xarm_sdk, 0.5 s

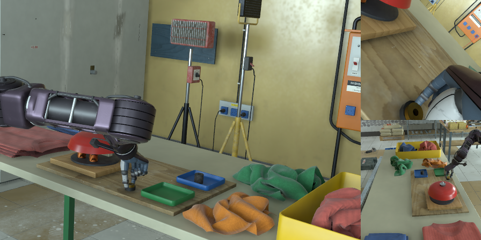R 426 -262 35, 4 0 -100, 99 12 4, 14, tips 13 18 105, 13 53 106, 5 36 62, -8 34 55, -18 33 50. Base. Camera -644 -1061 505, 84 51 -20, 53 -84 7
arm.set_servo_cartesian([425.6, -261.7, 35.4, 177.7, 0.0, 96.7])
arm.set_gripper_position(147)
arm.move_thumb(12.6, 18.3, 104.5)
arm.move_index(12.8, 53.4, 105.6)
arm.move_middle(5.2, 36.3, 62.4)
arm.move_ring(-8.2, 34.1, 55.5)
arm.move_little(-18.2, 32.7, 50.4)
base.move(0.0, 0.0, 0.0)

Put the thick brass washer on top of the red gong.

arm.set_servo_cartesian([425.5, -261.9, 34.9, 177.7, 0.0, 96.7])
arm.set_gripper_position(0)
arm.move_thumb(13.6, 32.7, 101.5)
arm.move_index(14.7, 41.3, 101.8)
arm.move_middle(5.2, 36.3, 59.8)
arm.move_ring(-8.2, 34.1, 53.5)
arm.move_little(-16.9, 32.7, 48.0)
base.move(0.1, 0.0, 0.0)
